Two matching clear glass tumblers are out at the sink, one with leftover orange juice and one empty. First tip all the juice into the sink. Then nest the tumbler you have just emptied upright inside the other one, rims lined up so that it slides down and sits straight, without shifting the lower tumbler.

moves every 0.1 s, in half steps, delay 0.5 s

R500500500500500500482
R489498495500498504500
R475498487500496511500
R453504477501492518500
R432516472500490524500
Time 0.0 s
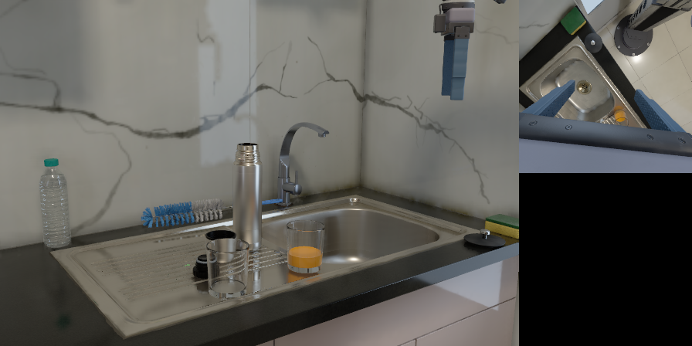C512 R602520540500600500480500402128e637434473

R419534471500488529500
R411550474500488530500
R412560476500490529500
R418568479501490527500
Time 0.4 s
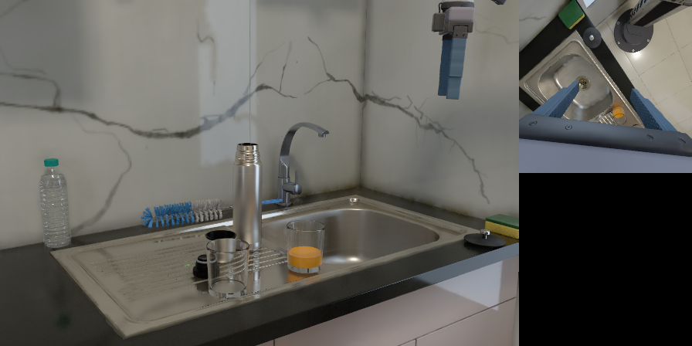C512 R600519539496600500482499402110e638434472

R421574480501490527500
R422576483501490527500
R425576486499490526500
R429576488499490526500
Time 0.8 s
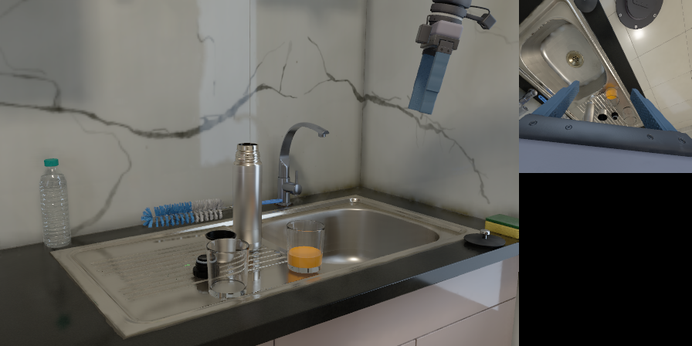C512 R581528532474597499491496400110e637434470

R432572490502492525500
R438568492503492523500
R442566492500492524500
R444562493500492524500
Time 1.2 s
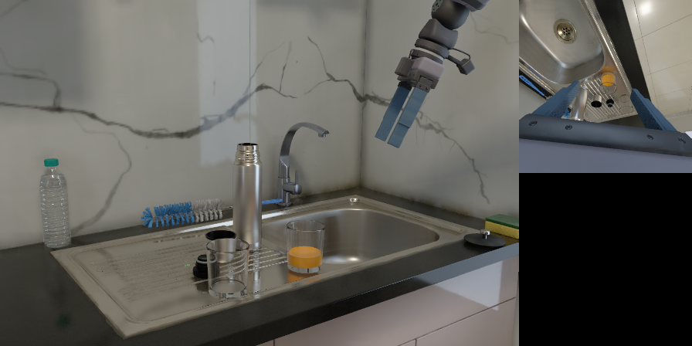C512 R564544528457590497499496400110e632436476

R450558495502490525500
R452552494502490525500
R462538496502492525500
R473526497500494520500
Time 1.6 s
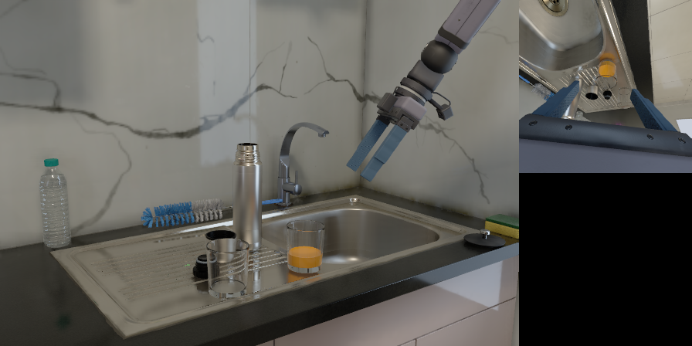C512 R550559525443582494507497400110e623444486

R485514500501496512500
hold
hold
hold
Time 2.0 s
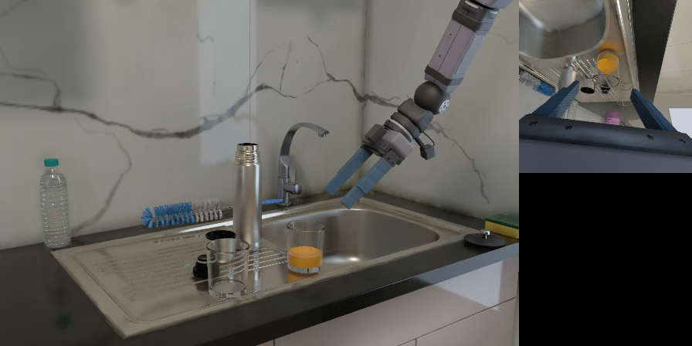C512 R540572523431571489514499401110e615455497

R498502499499502502500
R493516497
R487532494500504500500
R476546494500508500500
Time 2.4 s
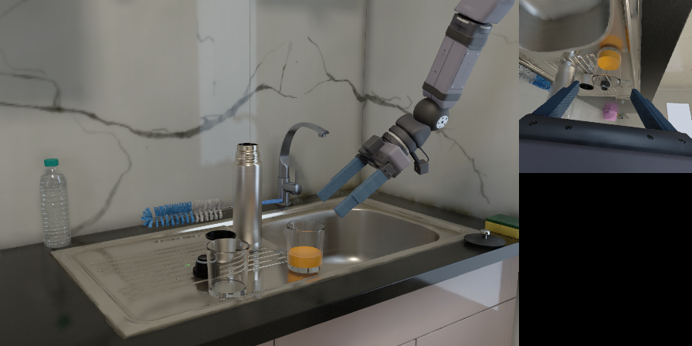C512 R537575523426566488517500401110e613461501

R466554494500510500500
R461558494
R460556496
R464546497
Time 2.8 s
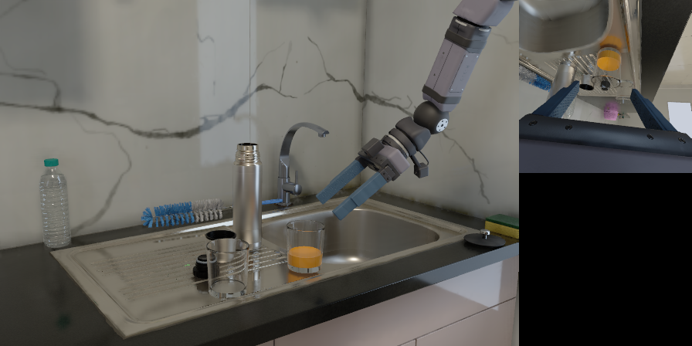C512 R536577523425565488515500401110e612462501

R470536498
R479526497
R486518498
R491510500
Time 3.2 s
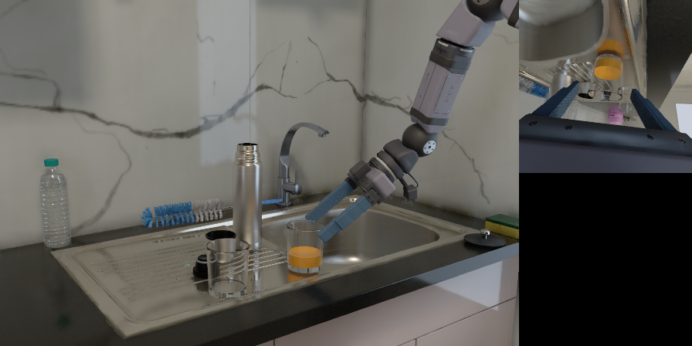C512 R530587521425566492511500401110e605471502

R496506500
hold
hold
R500500500500500500460
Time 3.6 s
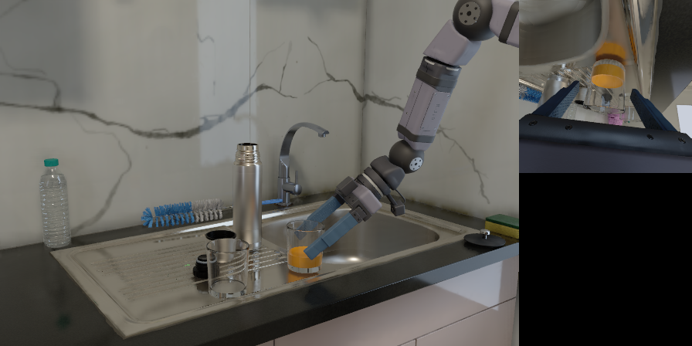C512 R523596520425566492511500401110e600479503

R500500500500500500460
R500500500500500500464
hold
R502498501
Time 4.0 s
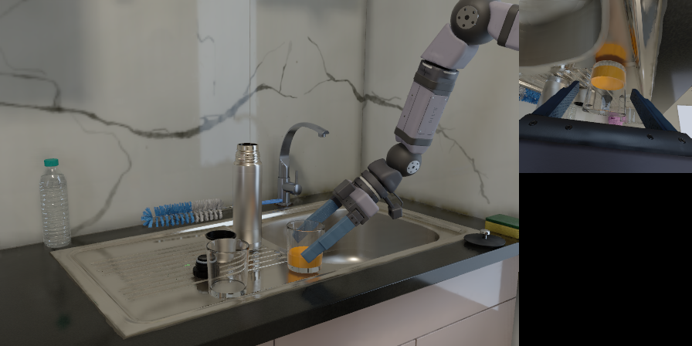C512 R522597520425566492511500401110e599481503

R502488501
R500476500
R498462499
R501456498
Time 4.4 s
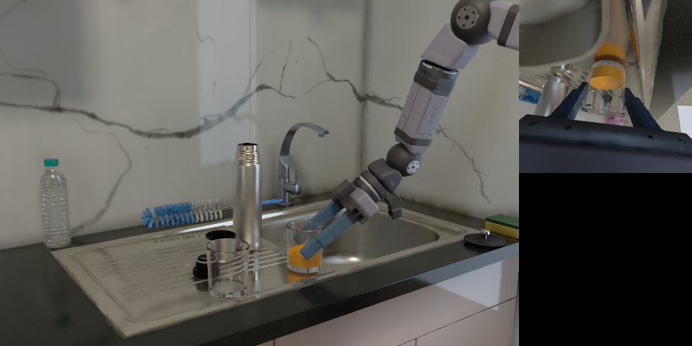C512 R522597520425566492510500401077e599481503

R501462498
R502472501
R500486500
hold
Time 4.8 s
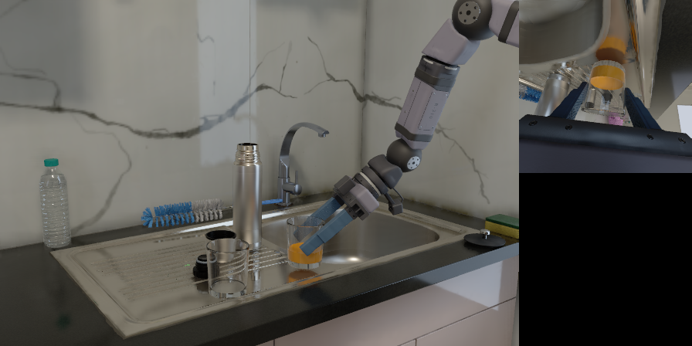C512 R522594520425566492510500401077e600479502

R500498500
hold
R504496502500502500500
R511486509499508502500
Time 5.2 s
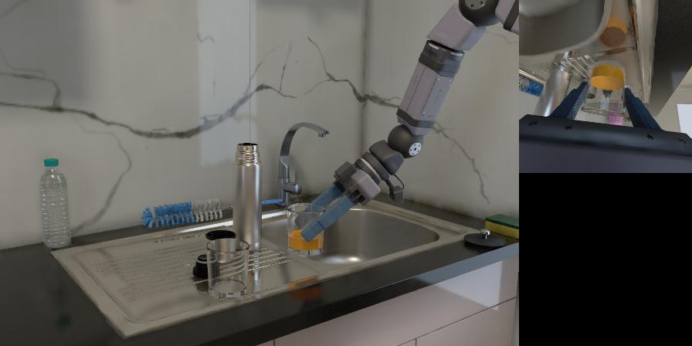C512 R523588520425566492510500401077e601473500

R524474519496516500500
R541470531488522497500
R554472537481522494500
R558478537474520495500
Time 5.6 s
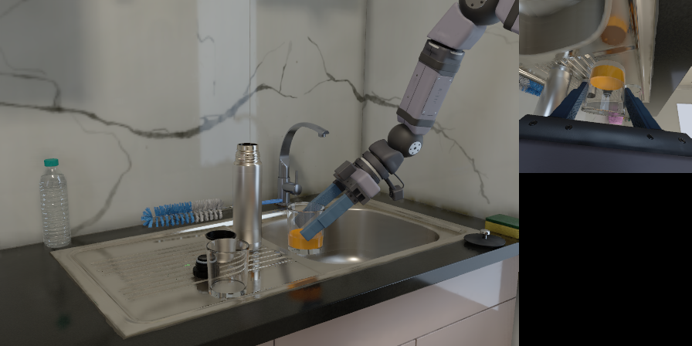C512 R522587520425566492510500401077e601473500

R554482535469520495500
R553486534468518494500
R550488535468516494500
R547496538469516497500
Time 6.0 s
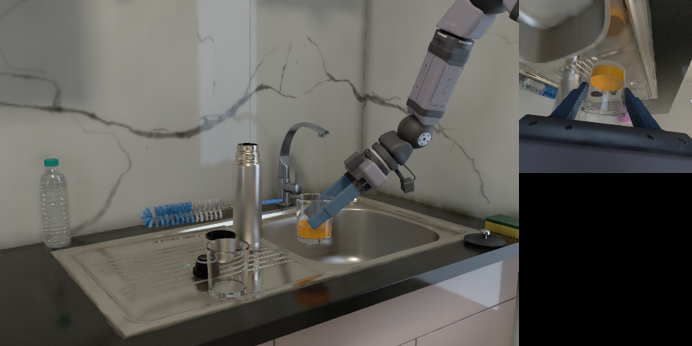C512 R529582525426567498497494400077e605468500

R542502538468518499500
R536506538465518500500
R528506536465516500500
R521508538467516501500
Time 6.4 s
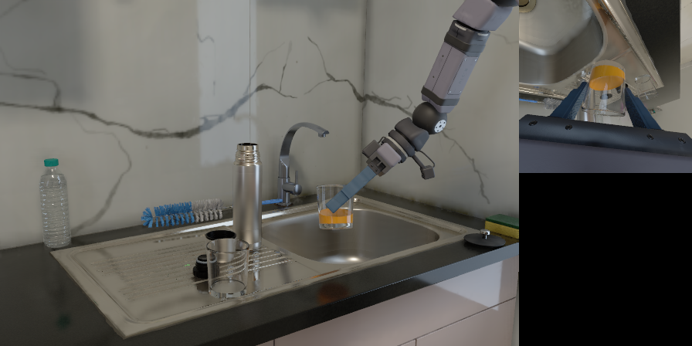C512 R541579533428569493483472405077e613464504

R514506537468518503500
R509506535467516505500
R503504532465516504500
R498504530467516505500
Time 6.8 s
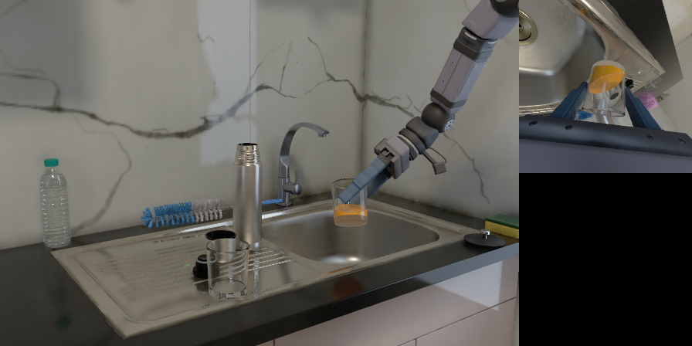C512 R549579542427567485471450418077e620469510

R492504527466514507500
R489502524465514509500
R491500520467514510500
R493494516467514510500
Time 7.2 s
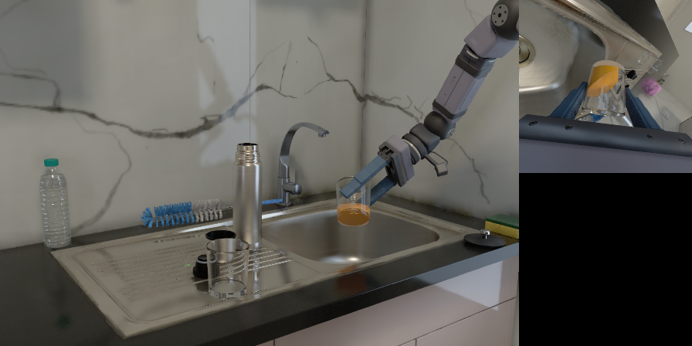C512 R551581549424560478464431437077e624479517

R494490513467512510500
R495484511467512511500
R496478509466512513500
R498474510468512514500
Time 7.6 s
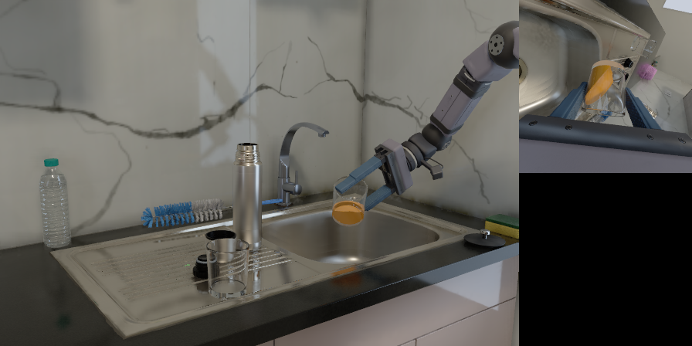C512 R549582555418550472462416462077e625492522

R500472511468510514500
R501470512468510514500
R503472512468510514500
R503472512467510516500
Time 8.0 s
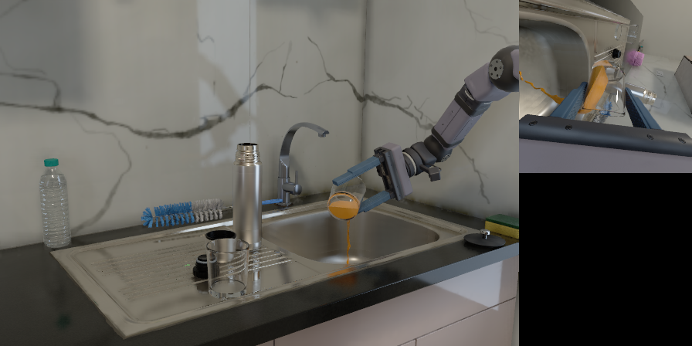C512 R548580558412536469466407487077e627503524

R503474512469508517500
R503478512471508516500
R503484512474508515500
R504490511480508511500
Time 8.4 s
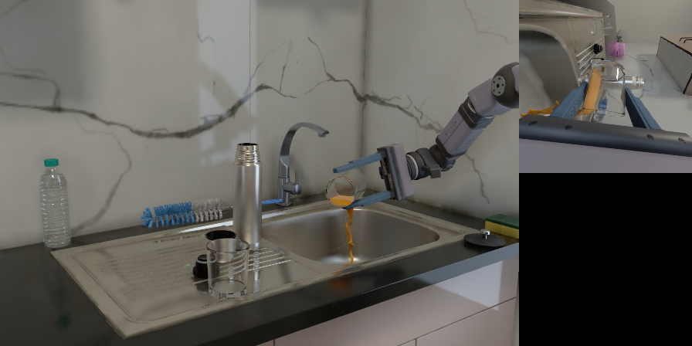C512 R548574560407519469476404514077e630512524

R503494508488506508500
R500496504494504504500
hold
R500498500
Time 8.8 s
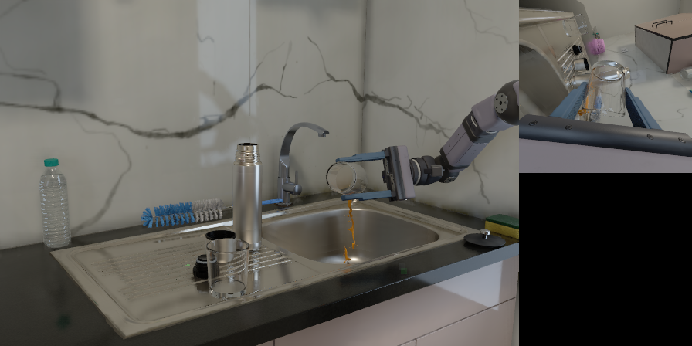C512 R549569563404501474489408537077e631520523

hold
hold
R499498493505496498500
R498498484511492494500
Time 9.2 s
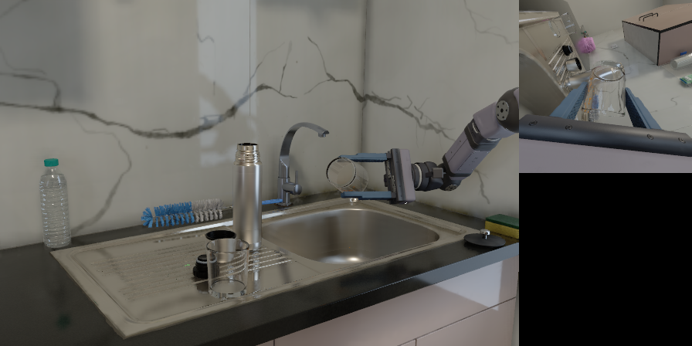C512 R549568564403495477494411545077e632524523

R496498474520488489500
R493496466525486487500
R491490457527486488500
R490486448527486488500
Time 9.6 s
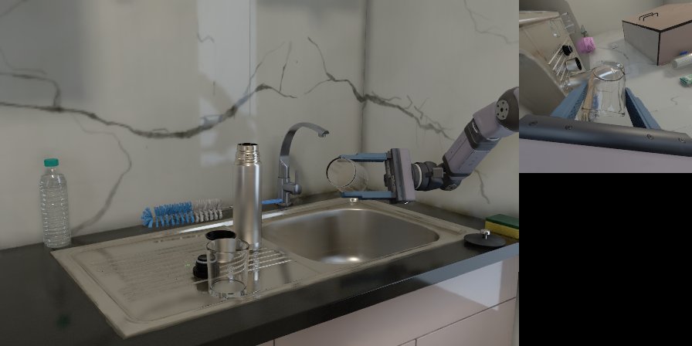C512 R549568564403495477494411544077e632523523

R488480442530484487500
R486478439532484488500
R483478440531484490500
R480478441530484491500
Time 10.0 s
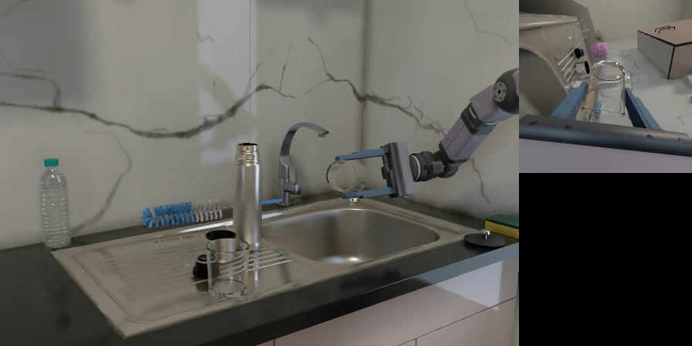C512 R548567558405508469483406528077e631515524

R478476442530484491500
R477478444530486491500
R474478445532486492500
R472480446531484494500
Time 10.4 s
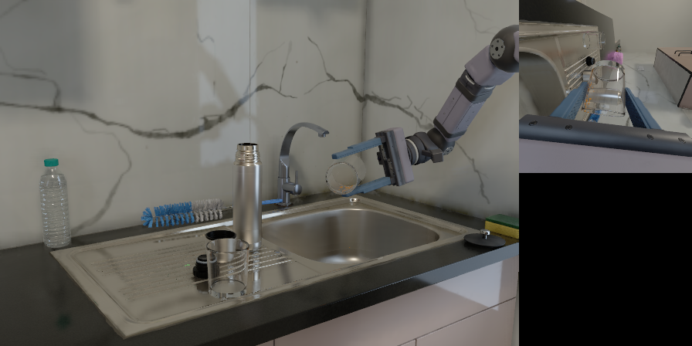C512 R545564546411524463472404503077e626494523

R468480449531484494500
R465482450530486496500
R465484452531486499500
R462486453531486499500
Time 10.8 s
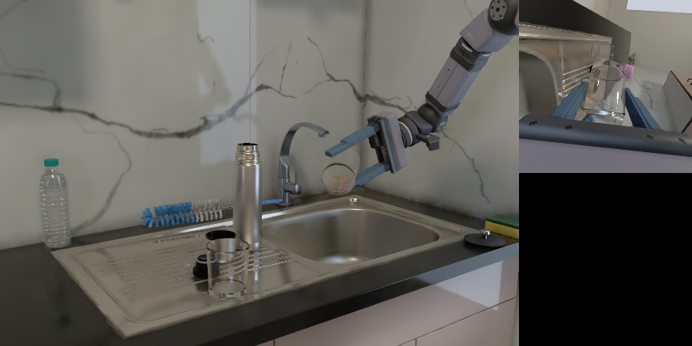C512 R540559534417540461467408478077e621476515

R461488454531486499500
R459492455533486499500
R456494456532486501500
R453496457532486501500
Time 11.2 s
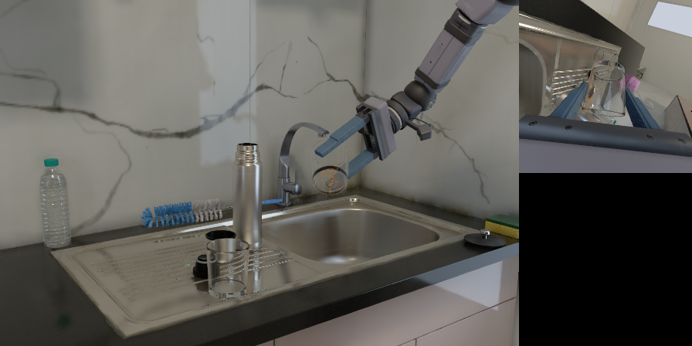C512 R533555522423552463467418452077e617464505

R452500461532486501500
R451504463531486503500
R446508463531486505500
R446512465532486506500
